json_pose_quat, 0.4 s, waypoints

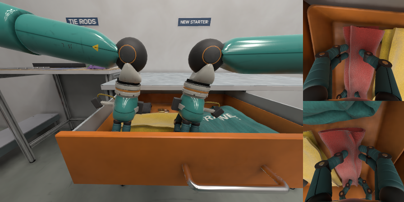R 417 -78 34, -4 18 -98, -100 0 4, 25, tips 0 -22 145, 12 20 147, -12 20 146. L 417 83 36, -3 16 -99, 100 1 -3, 25, tips 0 22 145, 12 -20 147, -12 -20 147. Base. Head 0 20. Camera 182 0 251, 94 0 -34, 0 -100 0
{"right": {"position": [0.417, -0.078, 0.034], "rotation": [0.050, -0.703, 0.705, 0.077], "gripper": 0.025, "thumb": [0.000, -0.022, 0.145], "index": [0.012, 0.020, 0.147], "middle": [-0.012, 0.020, 0.146]}, "left": {"position": [0.417, 0.083, 0.036], "rotation": [0.069, -0.701, -0.708, -0.046], "gripper": 0.025, "thumb": [0.000, 0.022, 0.145], "index": [0.012, -0.020, 0.147], "middle": [-0.012, -0.020, 0.147]}, "base": [0.000, 0.000, 0.000], "head": [0.001, 0.349]}

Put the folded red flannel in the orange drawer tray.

{"right": {"position": [0.413, -0.078, 0.034], "rotation": [0.026, -0.702, 0.704, 0.100], "gripper": 0.027, "thumb": [0.000, -0.023, 0.146], "index": [0.012, 0.022, 0.147], "middle": [-0.012, 0.021, 0.147]}, "left": {"position": [0.412, 0.083, 0.037], "rotation": [0.095, -0.703, -0.705, -0.020], "gripper": 0.027, "thumb": [0.000, 0.023, 0.146], "index": [0.012, -0.022, 0.147], "middle": [-0.012, -0.021, 0.147]}, "head": [0.001, 0.348]}
